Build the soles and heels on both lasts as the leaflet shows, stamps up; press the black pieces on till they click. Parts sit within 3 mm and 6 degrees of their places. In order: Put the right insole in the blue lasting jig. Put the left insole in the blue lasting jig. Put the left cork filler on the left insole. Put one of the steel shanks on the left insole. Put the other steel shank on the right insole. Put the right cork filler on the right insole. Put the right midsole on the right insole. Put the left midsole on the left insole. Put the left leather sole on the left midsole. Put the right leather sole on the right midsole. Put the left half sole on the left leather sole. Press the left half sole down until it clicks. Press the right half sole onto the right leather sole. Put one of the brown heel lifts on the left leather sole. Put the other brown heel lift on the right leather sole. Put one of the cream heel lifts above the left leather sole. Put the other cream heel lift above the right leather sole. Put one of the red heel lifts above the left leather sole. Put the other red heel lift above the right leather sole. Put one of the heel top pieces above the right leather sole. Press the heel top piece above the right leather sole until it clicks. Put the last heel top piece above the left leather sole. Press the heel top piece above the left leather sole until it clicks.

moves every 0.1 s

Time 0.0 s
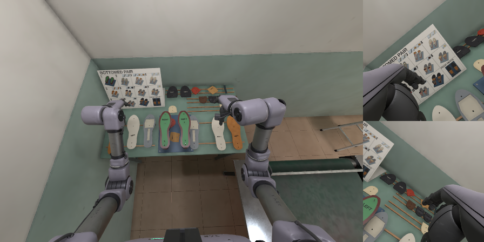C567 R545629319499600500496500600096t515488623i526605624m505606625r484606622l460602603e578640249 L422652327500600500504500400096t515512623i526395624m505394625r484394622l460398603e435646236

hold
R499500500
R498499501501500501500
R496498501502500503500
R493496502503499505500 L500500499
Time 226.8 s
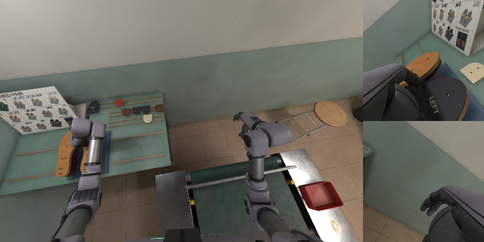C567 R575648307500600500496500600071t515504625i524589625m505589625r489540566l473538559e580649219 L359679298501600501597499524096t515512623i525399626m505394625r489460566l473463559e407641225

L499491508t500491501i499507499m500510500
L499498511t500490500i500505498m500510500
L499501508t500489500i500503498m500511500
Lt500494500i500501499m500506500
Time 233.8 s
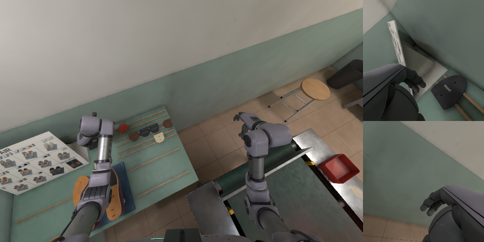C567 R575648307500600500496500600071t515504625i524589625m505589625r489540566l473538559e580649219 L369681300501600500595499530083t515502625i525404625m505404625r489460566l473463560e416643229

L468546508501496501500
L459538499501496501500
L459529494501497500500
L468519493
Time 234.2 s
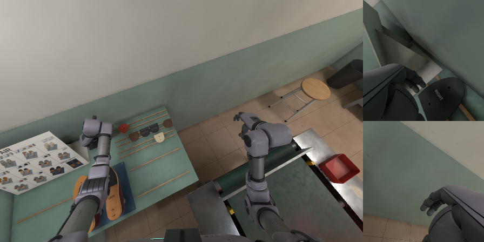C567 R575648307500600500496500600071t515504625i524589625m505589625r489540566l473538559e580649219 L355697301501600499594500534083t515502625i525404625m505404625r489460566l473463560e412640235

L478511495501499501500
L489506497
hold
hold
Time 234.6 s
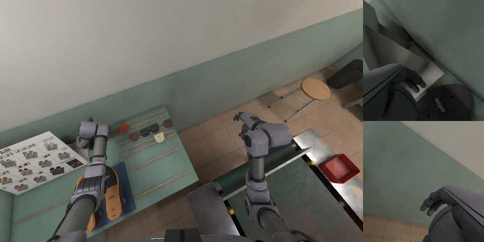C567 R575648307500600500496500600071t515504625i524589625m505589625r489540566l473538559e580649219 L350700300500600500594500535083t515502625i525404625m505404625r489460566l473463560e410638236

hold
hold
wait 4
L501507500
L501514500
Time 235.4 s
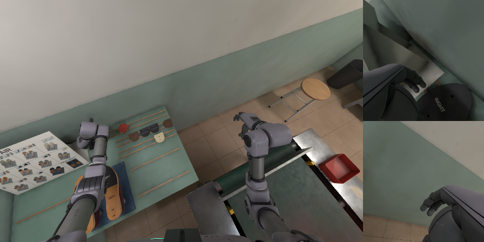C567 R575648307500600500496500600071t515504625i524589625m505589625r489540566l473538559e580649219 L350702300500600500594500535083t515502625i525404625m505404625r489460566l473463560e410639236

L501517500500499500500
L500514500
L500508500
L500503500
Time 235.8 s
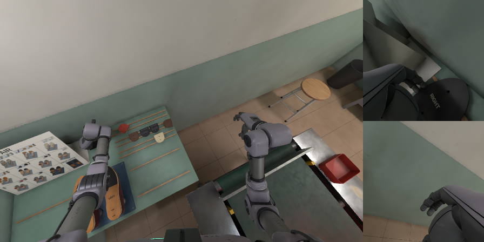C567 R575648307500600500496500600071t515504625i524589625m505589625r489540566l473538559e580649219 L350707300500600500593500536083t515503624i525404625m505405625r489460566l473463560e412638238

Li500500501m500499500
hold
hold
Lm500501501
Lt500496500i500503500m500505501
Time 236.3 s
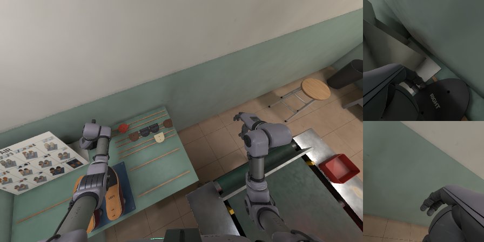C567 R575648307500600500496500600071t515504625i524589625m505589625r489540566l473538559e580649219 L350707300499600500593500536084t515503624i525404626m505404625r489460566l473463560e412638239

Lt500495500
Li500503500m500505500
Lt501494500i500504500m500505500
L502503500t501494500
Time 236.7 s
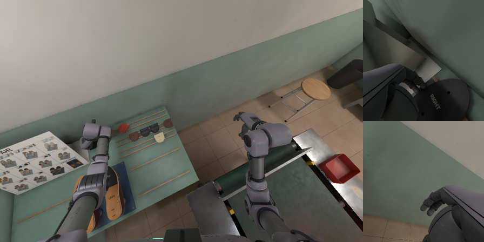C567 R575648307500600500496500600071t515504625i524589625m505589625r489540566l473538559e580649219 L349707300499600500593501536078t515500624i525406626m505407625r489460566l473463560e412638239

Lt500494500i500504500m500505500
Lt500498500i500504500
Li500505500m500505500
Li500505500m500501500
Li500505500
Li499505500
Lt501492501i500503500m500503500
Lt501485500i500506500m500506500r500500497l500500498
Lt501478500i499510500m500510500
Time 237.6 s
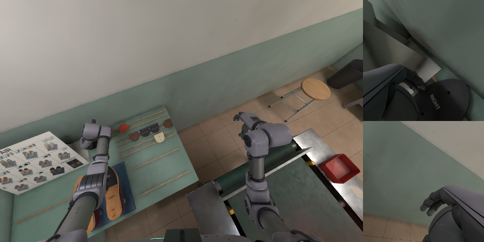C567 R575648307500600500496500600071t515504625i524589625m505589625r489540566l473538559e580649219 L349707300499600500593501536074t514498624i524411625m505407625r489460566l473463560e412638239

Lr500500497l500500497
Lr500500497
Ll500500498
Lr500500497l500500498
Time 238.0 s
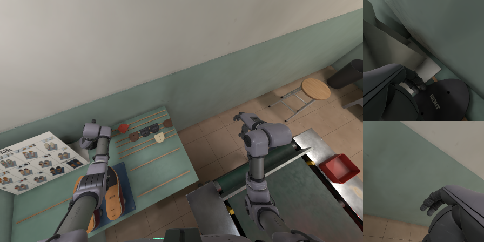C567 R575648307500600500496500600071t515504625i524589625m505589625r489540566l473538559e580649219 L349707300499600500593501536074t514498624i524411625m505407625r489460561l473463556e412638239

hold
Lr500499497l500500498
L502502499
Lr500499498l500499498
L501501500
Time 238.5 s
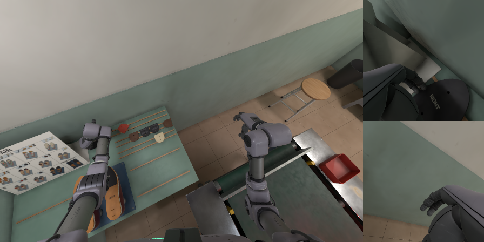C567 R575648307500600500496500600071t515504625i524589625m505589625r489540566l473538559e580649219 L350707300499600500593501536074t514498624i524410625m505407625r488459558l473463554e412638238

Lr500499498l500499498
L501500500
hold
L500500500r500499500l500499499
L499499500
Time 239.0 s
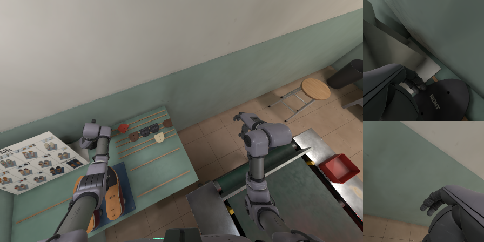C567 R575648307500600500496500600071t515504625i524589625m505589625r489540566l473538559e580649219 L350706300500600500593500536074t514498624i524411625m505407625r488457556l472461551e412638238

hold
L500497500
L500495500
L508489498
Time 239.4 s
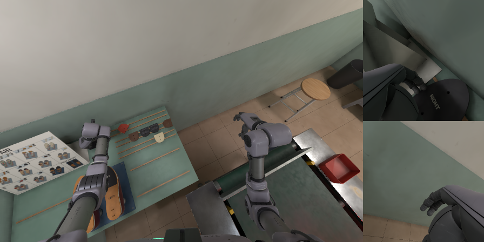C567 R575648307500600500496500600071t515504625i524589625m505589625r489540566l473538559e580649219 L350705300500600500593500536074t514498624i524410625m505407625r488457556l472460551e411638238

L520483495500501500500
L534475498500504500500
L543466506500506500500
L541456507500508500500
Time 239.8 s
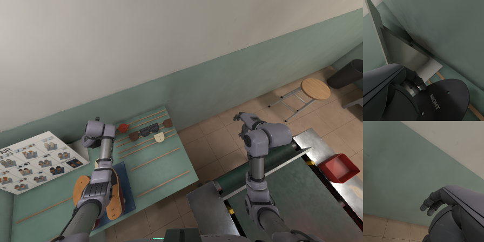C567 R575648307500600500496500600071t515504625i524589625m505589625r489540566l473538559e580649219 L362695300499600501595500531074t514498624i524411625m505407625r488457556l472460551e415643230

L531448501499509499500
L511445488499510499500
L491447479499510499500
L478455474499508499500
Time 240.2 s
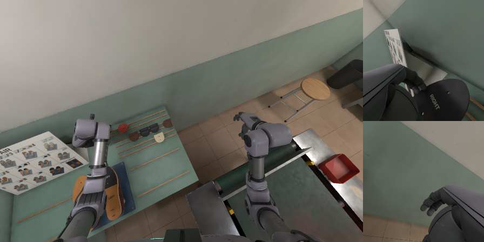C567 R575648307500600500496500600071t515504625i524589625m505589625r489540566l473538559e580649219 L367671295500600500599500517074t514498624i524411625m505407625r488457556l472460551e411643222

L471463474500506500500
L474474479500505500500
L482483486
L490491492
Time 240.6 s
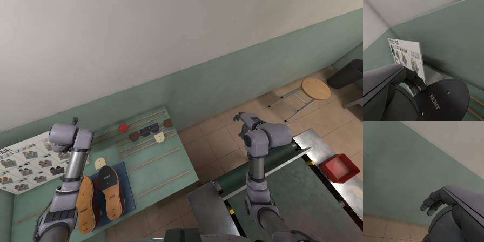C567 R575648307500600500496500600071t515504625i524589625m505589625r489540566l473538559e580649219 L358661287500600500599500511074t514498624i524411625m505407625r488457556l472460551e392634210

L496496497
L499499500500501500500
hold
L500500500
hold
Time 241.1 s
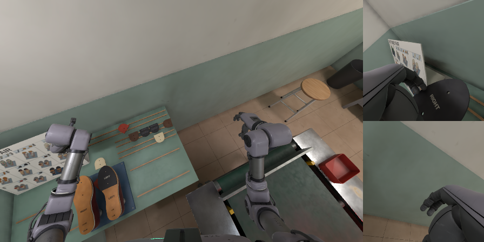C567 R575648307500600500496500600071t515504625i524589625m505589625r489540566l473538559e580649219 L357661286500600500599500510074t514498624i524411625m505407625r488457556l472460551e389632209

B496495506
B488486519
B478474536
B470463550
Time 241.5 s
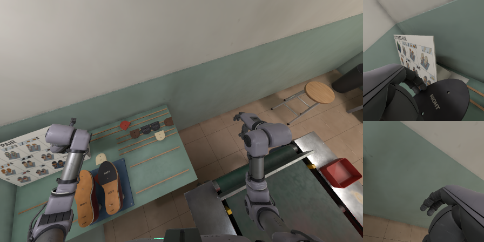C567 R575648307500600500496500600071t515504625i524589625m505589625r489540566l473538559e580649219 L357661287500600500599500510074t514498624i524411625m505407625r488457556l472460551e389632208

B466456558
B466457557
B469461552
B475470541
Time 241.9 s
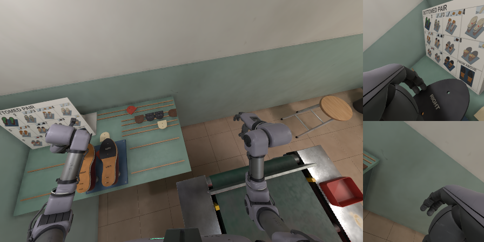C567 R575648307500600500496500600071t515504625i524589625m505589625r489540566l473538559e580649219 L357661286500600500599500510074t514498624i524411625m505407625r488457556l472460551e389631209

B485482525
hold
hold
hold
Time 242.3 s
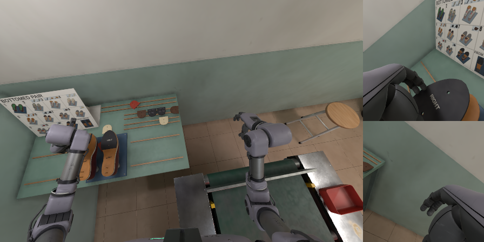C567 R575648307500600500496500600071t515504625i524589625m505589625r489540566l473538559e580649219 L357661286500600500599500510074t514498624i524411625m505407625r488457556l472460551e389632208

hold
hold
hold
hold
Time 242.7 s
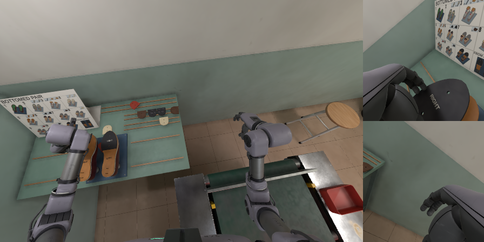C567 R575648307500600500496500600071t515504625i524589625m505589625r489540566l473538559e580649219 L357661286500600500599500510074t514498624i524411625m505407625r488457556l472460551e389632209

L500509500
L501518500
L502526500501500501500
L501528500
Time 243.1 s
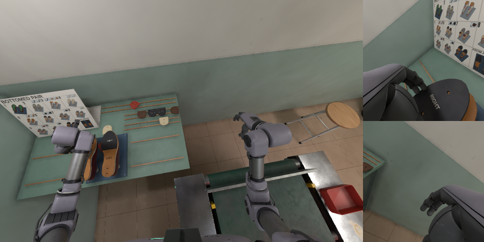C567 R575648307500600500496500600071t515504625i524589625m505589625r489540566l473538559e580649219 L358667287500600501599500510074t514498624i524411625m505407625r488457556l472460551e393635208

L500524499
L500516500
L500508500
hold
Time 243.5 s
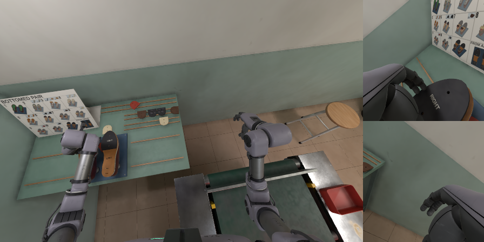C567 R575648307500600500496500600071t515504625i524589625m505589625r489540566l473538559e580649219 L358675286499600501599501510074t514498624i524411625m505407625r488457556l472460551e397638208

hold
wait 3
L499499501
hold
hold
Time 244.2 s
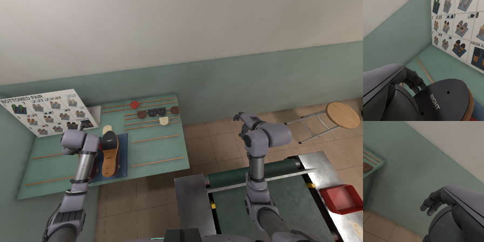C567 R575648307500600500496500600071t515504625i524589625m505589625r489540566l473538559e580649219 L357675287499600501599501510074t514498624i524411625m505407625r488457556l472460551e397637208

hold
L501504501498499500500
L501508502496498500500
L502509502497498500500
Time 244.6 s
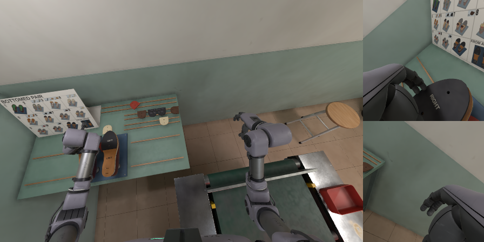C567 R575648307500600500496500600071t515504625i524589625m505589625r489540566l473538559e580649219 L358676287499600498599501512074t514498624i524411625m505407625r488457556l472460551e399639210

L501506501
hold
hold
hold
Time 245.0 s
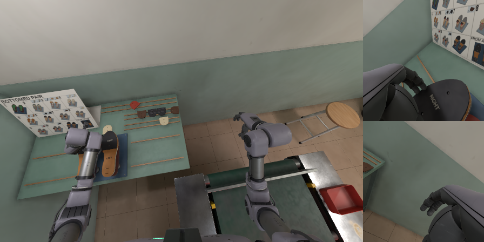C567 R575648307500600500496500600071t515504625i524589625m505589625r489540566l473538559e580649219 L358678287499600497599501512074t513497624i524410625m505406625r488457556l472460551e400640211

hold
L500506500
L500511500
L501515499
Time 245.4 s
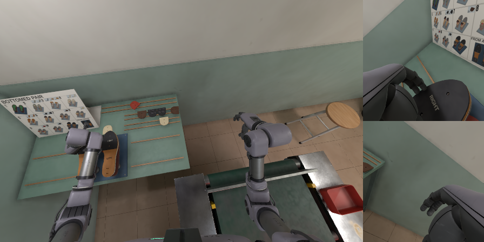C567 R575648307500600500496500600071t515504625i524589625m505589625r489540566l473538559e580649219 L358678287498600498599502513074t512499624i524412625m505408625r488457556l472460551e401640211

L502518499
L502518499
hold
L504513499
L504508499
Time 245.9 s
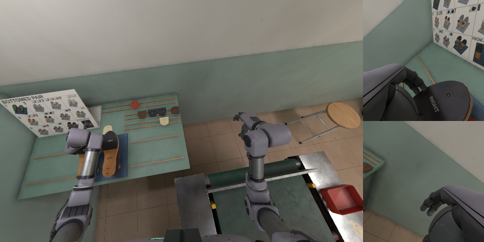C567 R575649307500600500496500600071t515504625i524589625m505589625r489540566l473538559e580649218 L357679287498600497599502513074t511500624i524413625m505409624r488457556l472460551e401640211

L503504499
L503500499
L502499499
hold
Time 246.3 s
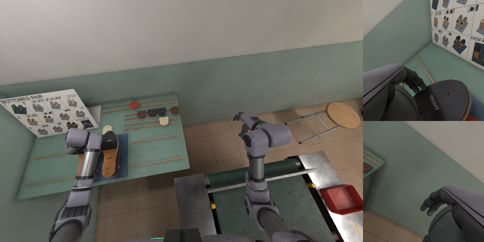C567 R575648307500600500496500600071t515504625i524589625m505589625r489540566l473538559e580649219 L358678287499600497599501512074t512498624i524411625m505407625r488457556l472460551e400640211

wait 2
Lt503482500i499508500m500509499l500500501
Lt503492501i500501501m500503500r500502504l500501504
Lt502503501i501494501m500497500r500503507l500502507
Lt502508500i501491500m500495500r500501506l500501506
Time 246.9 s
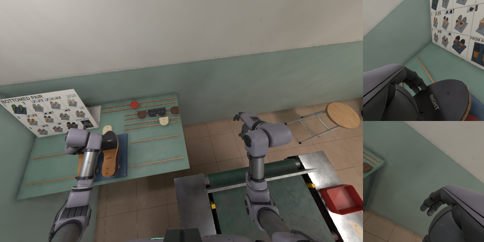C567 R575648307500600500496500600071t515504625i524589625m505589625r489540566l473538559e580649219 L358678287499600498599501512074t513497625i524410626m505406625r488459560l473462555e400639211

Lt502510499i501490499m500495500r500501506l500501505
Lt502509499
L501499500t502506499i500499500m500499500
L500495501t500501500i500501500r500500501
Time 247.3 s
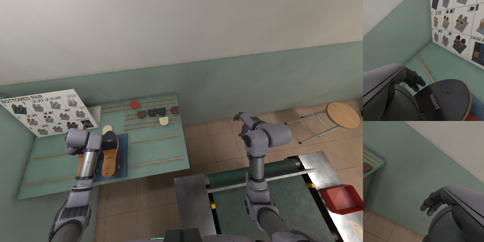C567 R575648307500600500496500600071t515504625i524589625m505589625r489540566l473538559e580649219 L358678287499600497599501512092t516508624i525400625m505401625r489460565l473463559e400639211

L499489501t500498500
L500484500t499497500
L500483500
L500485500
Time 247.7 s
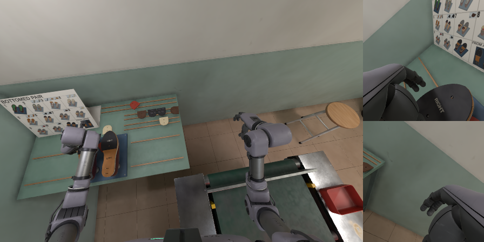C567 R575648307500600500496500600071t515504625i524589625m505589625r489540566l473538559e580649219 L358672287499600498599501512089t515505624i525401625m505401625r489460566l473463560e398638211

L500489500
hold
hold
hold
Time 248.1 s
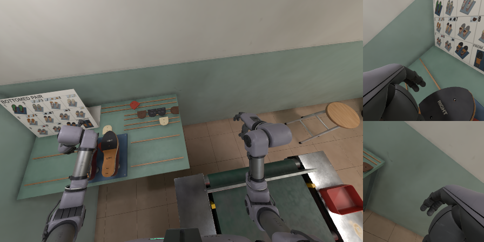C567 R575648307500600500496500600071t515504625i524589625m505589625r489540566l473538559e580649219 L358669287499600497599501512088t515505624i525401625m505401625r489460566l473463560e396637211

hold
L507495508500505500500t500497500i500502500m500502500
L516493517500511500500t500495500i500505500m500505500
L529500531500519499500
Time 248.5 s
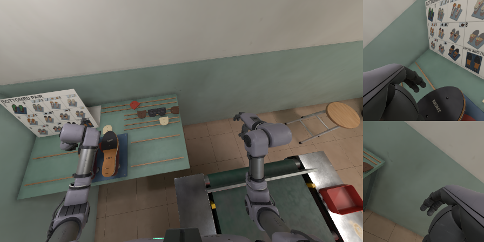C567 R575648307500600500496500600071t515504625i524589625m505589625r489540566l473538559e580649219 L362668292499600497600501501081t515501624i525405625m505404625r489460566l473463560e399638213

L539510541500526499500t500495501i500502500m500502500
L545515545501529499500t500499500i500501500m500501500
L546517546501530499500m500501500
L546518547501531499500
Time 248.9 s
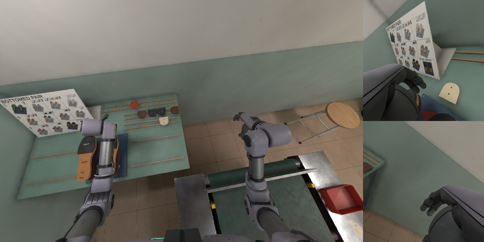C567 R575648307500600500496500600071t515504625i524589625m505589625r489540566l473538559e580649219 L381674310500600498592499461078t515499624i525407625m505406625r489460566l473463560e417646223

L544518547501530500500t500501500
L545519548501531500500
L545519547501530499500
L545518546501530499500
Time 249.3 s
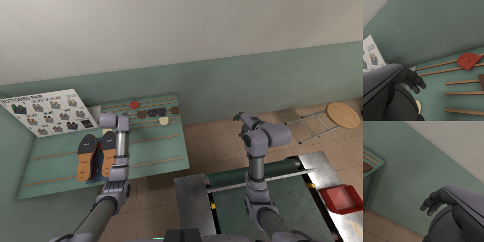C567 R575648307500600500496500600071t515504625i524589625m505589625r489540566l473538559e580649219 L399681330499600498566499425078t515500624i525407625m505406625r489460566l473463560e432647233

L545518546501531499500
L545520547502531499500
L542523544502529499500
L536529537501524499500
